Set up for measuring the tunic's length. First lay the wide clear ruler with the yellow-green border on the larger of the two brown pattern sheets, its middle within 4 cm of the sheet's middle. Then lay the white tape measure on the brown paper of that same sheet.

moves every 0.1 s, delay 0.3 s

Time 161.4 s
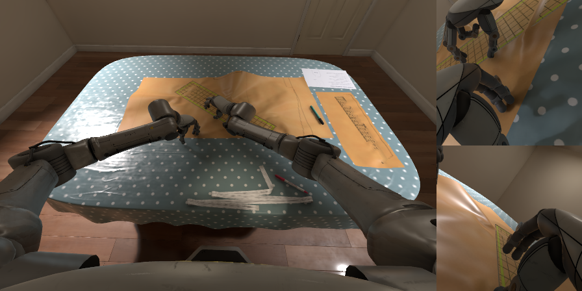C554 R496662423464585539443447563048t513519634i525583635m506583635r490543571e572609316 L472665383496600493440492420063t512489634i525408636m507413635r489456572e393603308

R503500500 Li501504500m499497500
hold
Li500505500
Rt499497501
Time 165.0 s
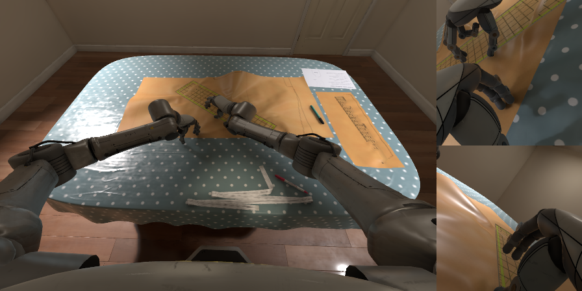C554 R497662424464585539443447563048t513519634i525583635m506583635r490543571e572608317 L472665383495600493440492421065t512489634i525408635m507408635r489456572e393603308

hold
hold
Lm500505501
hold
hold
hold
hold
Lm500505500
hold
hold
hold
Lm500506500
hold
hold
R502501500
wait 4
R503500500
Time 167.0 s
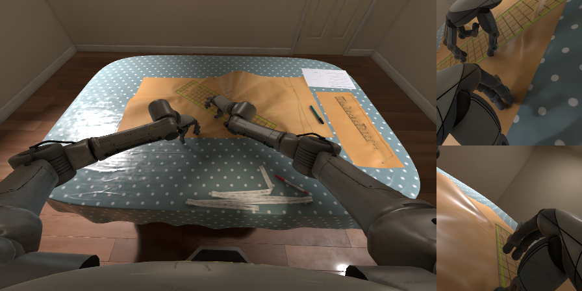C554 R497662424464585539443447563048t513519634i525583635m506583635r490543571e572608317 L472665383495600493440492421065t512489634i525409635m507408635r489456572e393603308

hold
Lm500507500
hold
hold
hold
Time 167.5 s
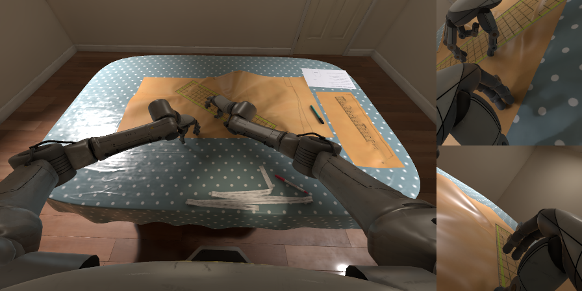C554 R497662424464585539443447563048t513519634i525583635m506583635r490543571e572607317 L472665383495600493440492421065t512489634i525409635m507408635r489456572e393603308

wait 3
R503501501
hold
hold
Lm500508500
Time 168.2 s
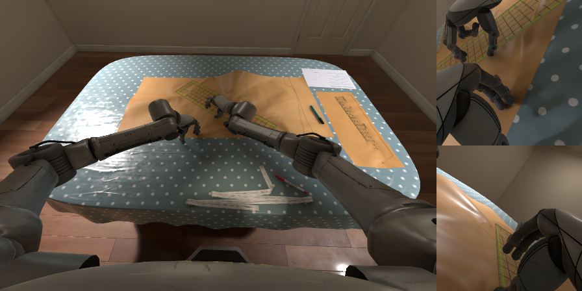C554 R497662424464585539443447563048t513519634i525583635m506583635r490543571e572607317 L472665383495600493440492421065t512489634i525409635m507408635r489456572e393603308

hold
hold
hold
hold
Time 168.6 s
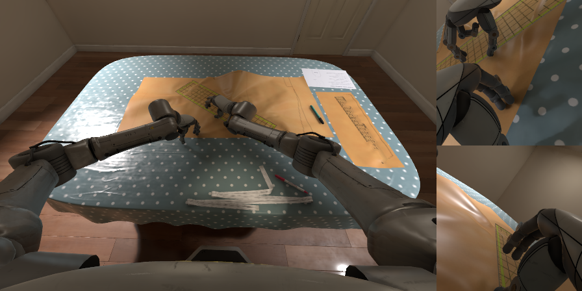C554 R497662424464585538443447563048t513519634i525583635m506583635r490543571e572607317 L472665384495600493440492421065t512489634i525409635m507408635r489456572e394603308

hold
hold
hold
hold
R503501501 Lm500509500
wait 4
Rt500498500
hold
R504501500
hold
hold
hold
R503501501
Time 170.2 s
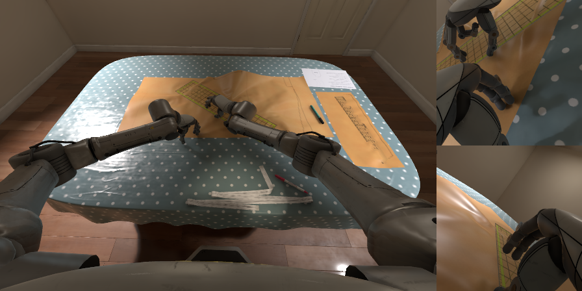C554 R497662424464585538443447563048t513519634i525583635m506583635r490543571e572607318 L472665384495600493440492421064t512489634i525409635m507408635r489456572e394603308

Lm500510499
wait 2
R504501500
Lm500500501
Li500503501m500493501
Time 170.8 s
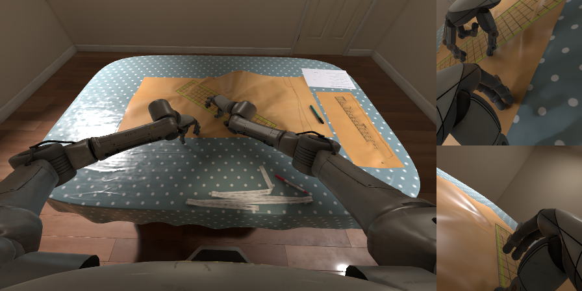C554 R497662425464585538443447563048t513519634i525583635m506583635r490543571e572607318 L472665384495600493440492421064t512489634i525409635m507409635r489456572e394603308

Li500504501m500492501
Li500505501m500493500
Lm500495500
Li500506500m500496500
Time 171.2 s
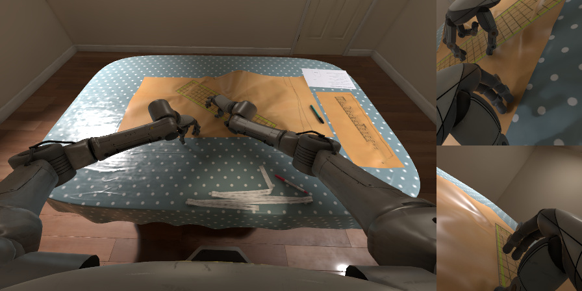C554 R497662425464585539443447563047t513519634i525583635m506583635r490543571e572606318 L472666383496600493440491420062t512489634i526406635m507415635r489456572e393603308

Lm500497500
R503501500 Li500506500m500497500
Rt499497501 Li500507500
hold
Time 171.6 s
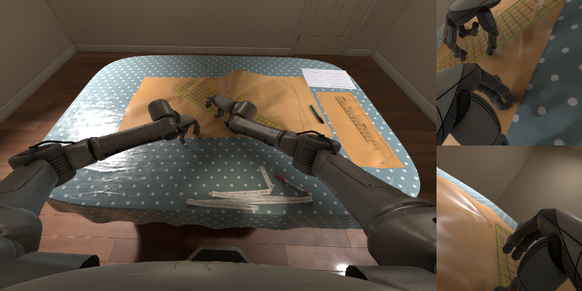C554 R497662425464585539443447563047t513519634i525583635m506583635r490543571e572606318 L471665383496600493440492420065t512489634i526407636m507409635r489456572e393603308

R502500500 Li500508500
hold
Li500509500
hold
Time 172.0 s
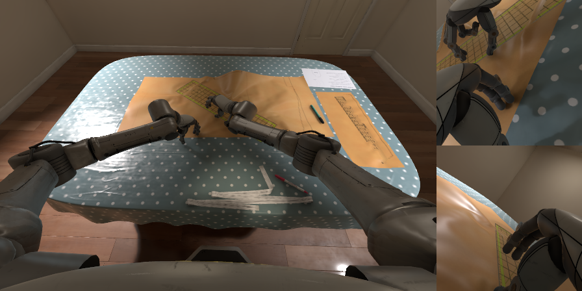C554 R497662425464585539443447563047t513519634i525583635m506583635r490543571e572606318 L471665383496600493440492420065t512489634i526407635m507408635r489456572e393603308

R503501501 Lm500498501
Rt499497500 Li500510500
hold
hold
Lm500499501
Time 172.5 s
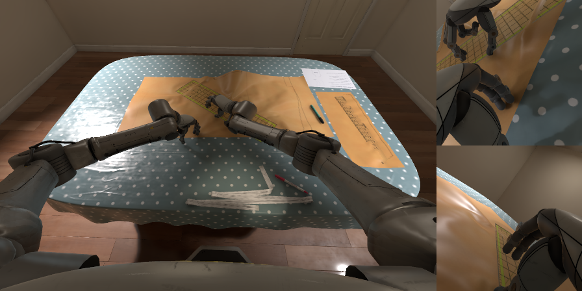C554 R497662425464585538443447563048t513519634i525583635m506583635r490543571e571606319 L471665383496600493440492420065t512489634i526407635m507408635r489456572e393603308

hold
hold
Li499506500
Li499505499
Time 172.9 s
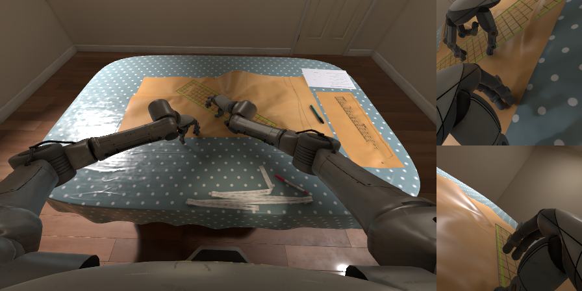C554 R498662425464585538443447563048t513519634i525583635m506583635r490543571e571606319 L471665383495600493440492420064t512489634i526411636m507408635r489456572e393603308

Rt499496500
Lm500499501
Li500497500
Li500494501m500501501
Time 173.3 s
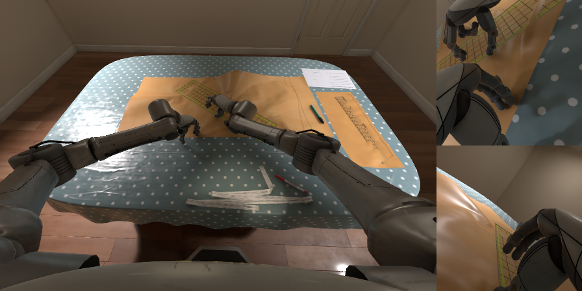C554 R498662425464585538443447563048t513519634i525583635m506583635r490543571e571606319 L471665383495600493440491420062t512489634i525413635m507408635r489456572e393603308

hold
hold
Li500497500
hold
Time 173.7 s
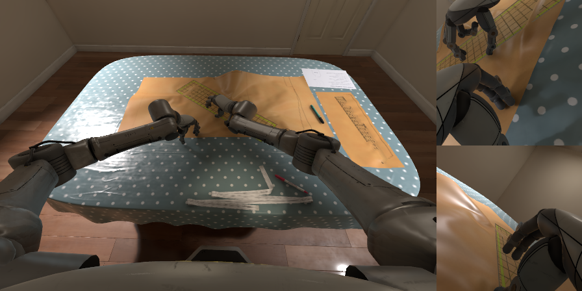C554 R498662425464585538443447563048t513519634i525583635m506583635r490543571e571606319 L471665383495600493440491421064t512489634i525411635m507408635r489456572e393603308

R502500500 Lm500502501
Li501496500
hold
Li501496500
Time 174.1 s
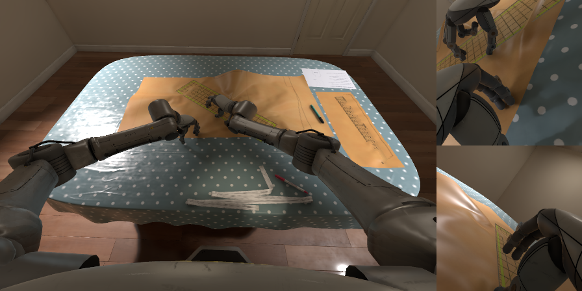C554 R498662425464585539443447563048t513519634i525583635m506583635r490543571e571606319 L471665383495600493440491421064t512489634i525411635m507408635r489456572e393603308

Lm500503501
Li501496500
R503501500
Li500496500
Li500497500m499503501
Lm499504501
hold
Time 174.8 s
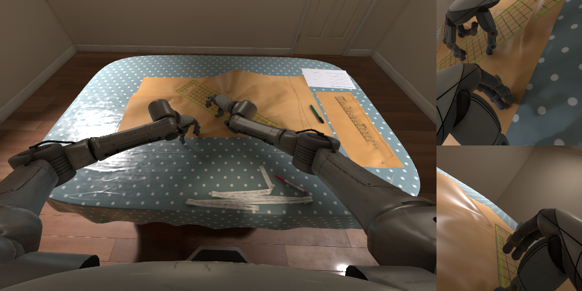C554 R498662426464585539443447563048t513518634i525583635m506583635r490543571e571605319 L471665383495600493440492421065t512489634i526409635m507408635r489456572e393603308

Li500499500m500504501
hold
R503500500t500497500 Li499500500
Li499501500
hold
Li500502500
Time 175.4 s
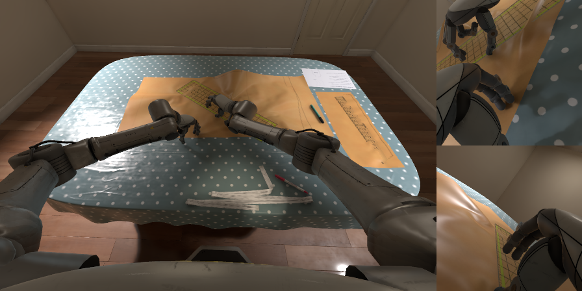C554 R498662426464585539443447563048t513518634i525583635m506583635r490543571e571605319 L472665383495600493440492421065t512489634i526407635m506408636r489456572e393603308

hold
hold
Rt500498500
R503500500 Lm500504500
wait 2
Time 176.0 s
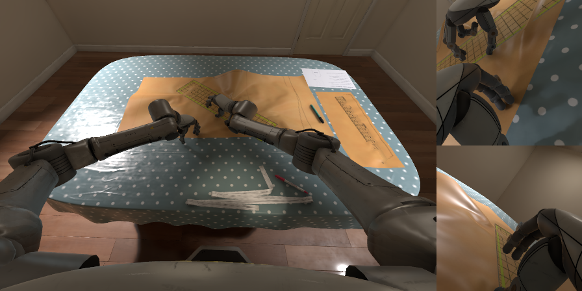C554 R498662426464585539443447563048t513518634i525583635m506583635r490543571e571605319 L472665383495600493440492421065t512489634i525408635m507409636r489456572e393603308

hold
hold
Rt500499500
Rt500499501 Li500501500
R502500500
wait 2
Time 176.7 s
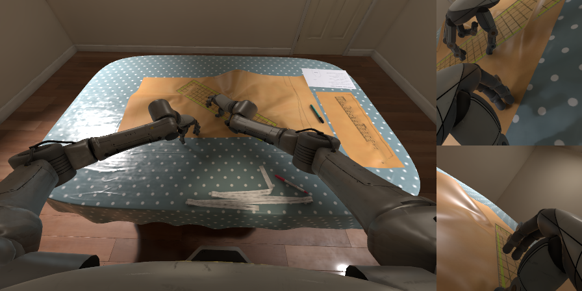C554 R498662426464585539443447563048t513518634i525583635m506583635r490543571e571605319 L472665383495600493440492421065t512489634i525408635m507409635r489456572e393603308

R503501500
hold
Li501502500
Rt500499500 Lm501505500
hold
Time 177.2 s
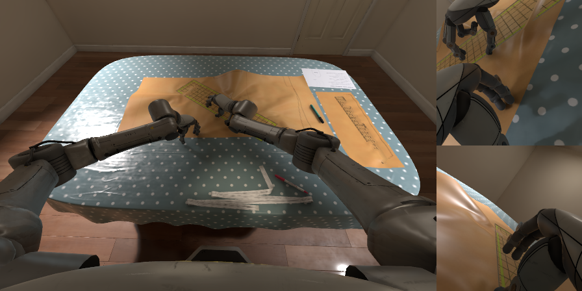C554 R498662426464585538443447563048t513518634i525583635m506583635r490543571e571605319 L472665383495600493440492421065t512489634i525408635m507409635r489456572e393603308

Li500502500
hold
hold
hold
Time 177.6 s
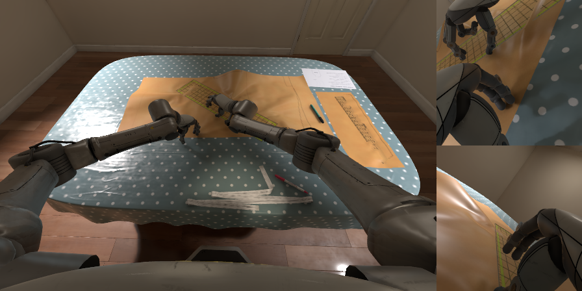C554 R498662426464585538443447563048t513519634i525583635m506583635r490543571e571605319 L471665383495600493440492420064t512489634i526409635m507409635r489456572e393603308

R503500500
Li499502500m500505500
hold
Rt500499499 Lm499505500
Lm499504501
R502500500
R502500500t500499500
hold
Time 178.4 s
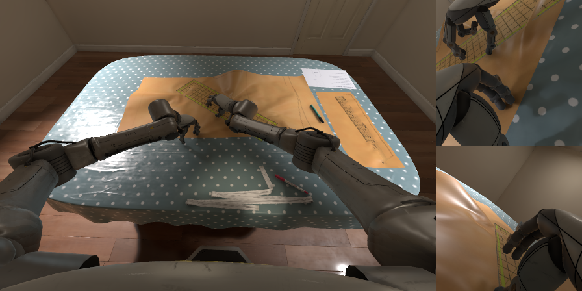C554 R498662426464585538443447563048t513519634i525583635m506583635r490543571e571604319 L472665383495600493440492421064t512489634i526409635m507409635r489456572e393603308

R503500500t500499501 Li500499500
Lm500505500
Rt500499501
Lm501505500
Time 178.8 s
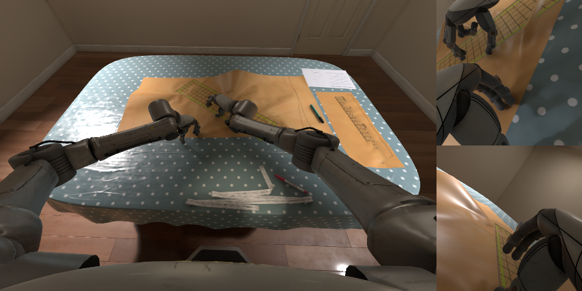C554 R498662427464585539443447563048t513519633i525583635m506583635r490543571e571604320 L472665383495600493440492421064t512489634i525411635m506409635r489456572e393603308

hold
Li500499500
hold
R502500500
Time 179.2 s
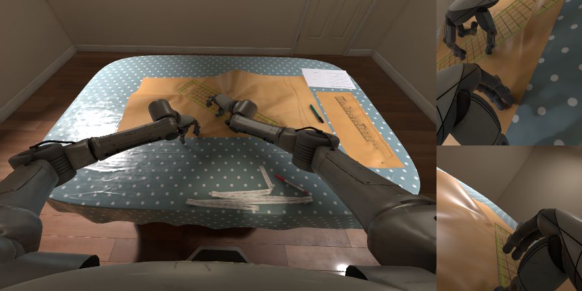C554 R498662427464585538443447563047t513519634i525583635m506583635r490543571e571604320 L472665383495600493440492421064t512489634i525410635m506409635r489456572e393603308

hold
Li500498500
hold
hold
R503500500
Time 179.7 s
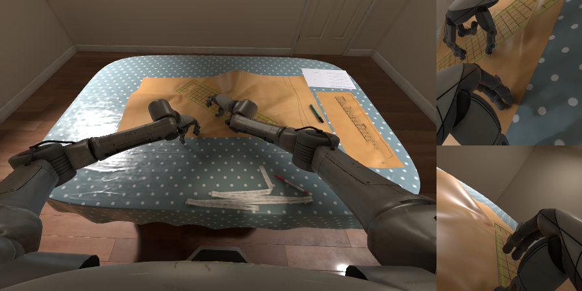C554 R498662427464585538443447563047t513519634i525583635m506583635r490543571e571604320 L471665383495600493440492421064t512489634i525410635m507409635r489456572e393603308

Rt500498500
hold
hold
R502500500
Lm500505501
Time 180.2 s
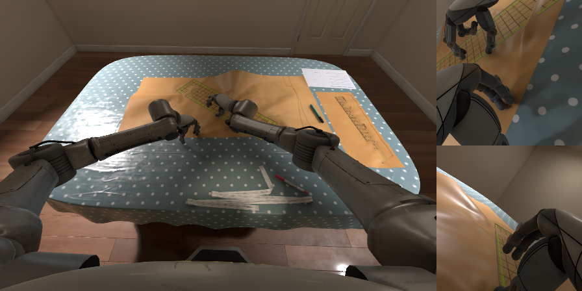C554 R499662427464585538443447563047t513519634i525583635m506583635r490543571e571604320 L472665383495600493440492421064t512489634i526409635m507409635r489456572e394603308

Li500498501
R503500500
hold
Lm499505500
hold
Li501499499
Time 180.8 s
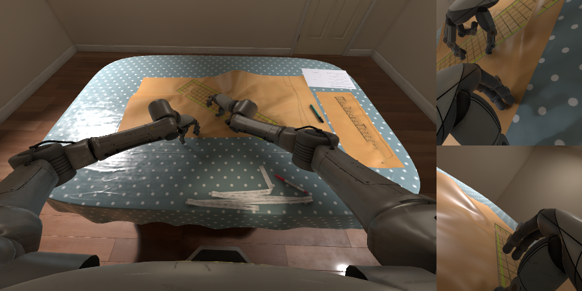C554 R499662427464585538443447563048t513519634i525583635m506583635r490543571e570603320 L472665383495600493440492421065t512489634i525409636m507409636r489456572e394603308

hold
hold
Rt500498501 Lm500505500
Li500501500
Li499501500
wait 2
Li500501500
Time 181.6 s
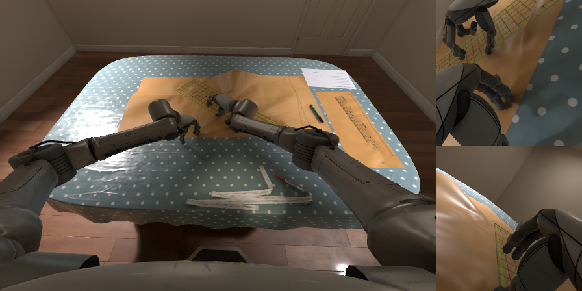C554 R499662427464585538443447563047t513519634i525583635m506583635r490543571e570603320 L472665383495600493440492421064t512489634i526408635m506409635r489456572e393603308

R503500500
Rt500497500
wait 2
Li500502500
R503500500 Li500502501
Lm501505500
hold
Li499501500
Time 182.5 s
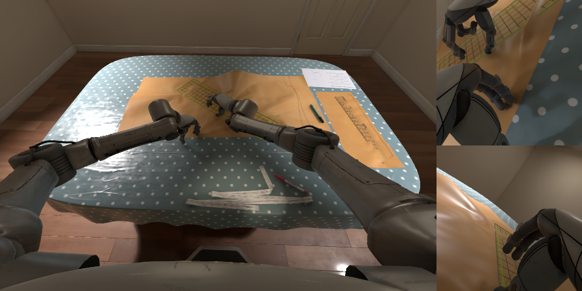C554 R499662427464585538443447563048t513519634i525583635m506583635r490543571e570603320 L472665383495600493440492421064t512489634i526409635m507409635r489456572e394603308

Lm500499500
Lm499496500
hold
Rt500497499
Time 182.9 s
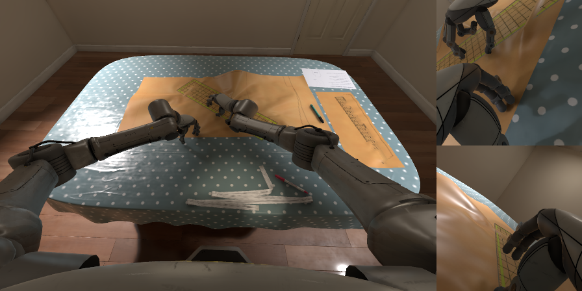C554 R499662427464585538443447563048t513519634i525583635m506583635r490543571e570603320 L472665383496600493440492421062t512489634i526408636m508413635r489456572e393603308

R503500500 L499505498499500502500i500503500m500498500
Lm500498500
Lm500498500
R502500499t499497501 Li500504500m500498500
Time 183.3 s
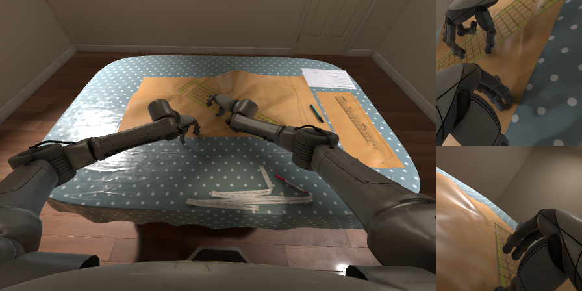C554 R499662428464585539443447563048t513519634i525583635m506583635r490543571e570603320 L472665383496600493440492421064t512489634i525408636m507410635r489456572e393603308

hold
Li500505500m500498500
Rt500498501 Lm500498501
Li500506500
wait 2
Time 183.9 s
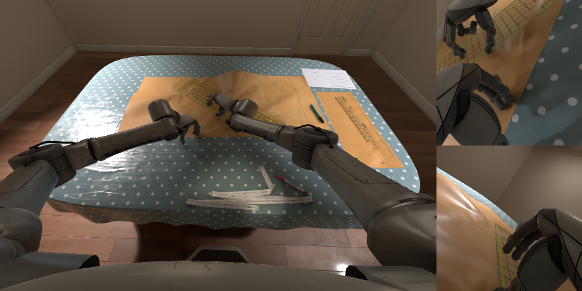C554 R499662428464585539443447563048t513518634i525583635m506583635r490543571e570602321 L471666383495600493440492421065t512489634i526407635m507409635r489456572e393603308

R502501500 Li500506500m500497501
Li499507500
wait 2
Rt500498500
Li500508500m500497501
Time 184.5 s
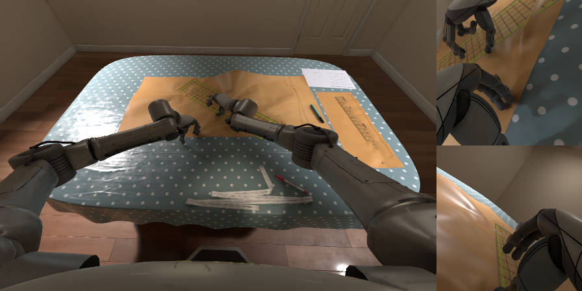C554 R499662428464585538443447563048t513519634i525583635m506583635r490543571e570602321 L471665383495600493440492420065t512489634i526408635m507409635r489456572e393603308

R503501500
hold
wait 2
Li499509500
hold
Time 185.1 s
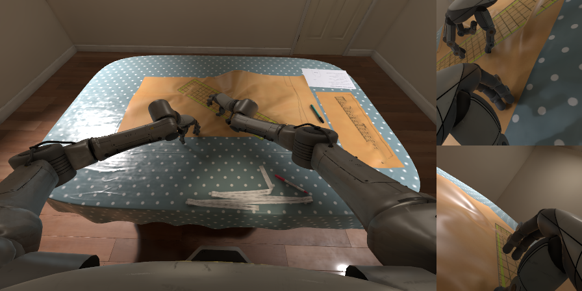C554 R499662428464585538443447563048t513519634i525583635m506583635r490543571e569602321 L472665383495600493440492420065t512489634i526408635m507409635r489456572e394603308

Lm500496501
hold
R502500500 Li499509500
hold
